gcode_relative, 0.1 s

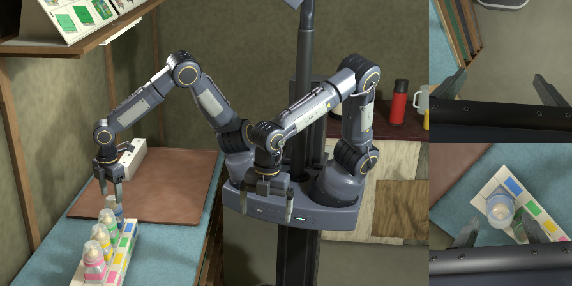R 373 -526 183, 0 0 -100, 35 94 0, 68. L 445 15 279, 0 0 -100, 0 100 0, 110. Base. Camera 1516 304 988, -84 -34 -41, -37 93 -1

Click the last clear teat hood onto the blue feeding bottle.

T1 G91 G1 X-2.1 Y2.4 Z18.7
